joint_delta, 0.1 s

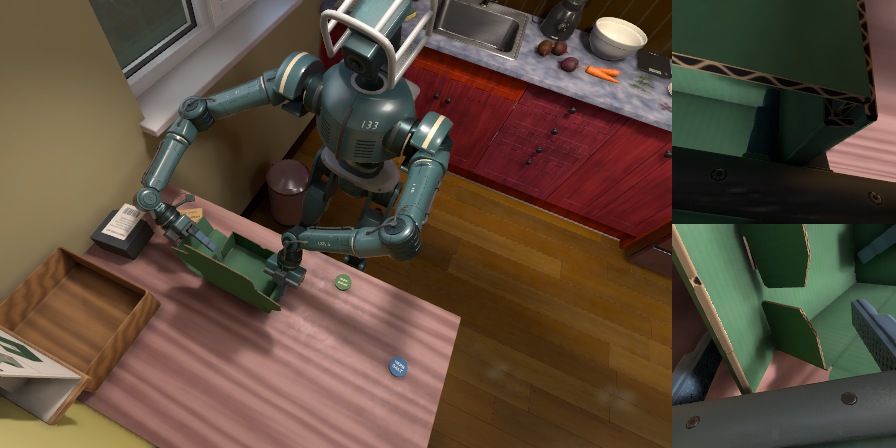R joints 69 45 -81 61 129 -73 -2, 540 -220 72, -6 74 -67, -5 67 74, 103. L joints 93 12 -123 93 54 -60 104, 530 40 27, 53 4 -85, -9 100 -1, 9. Torso joints 445. Base. Camera 798 298 1047, -49 -20 -85, -52 85 9

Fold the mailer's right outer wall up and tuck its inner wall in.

R474491550477571468473494 L484497489489487505508497 T499
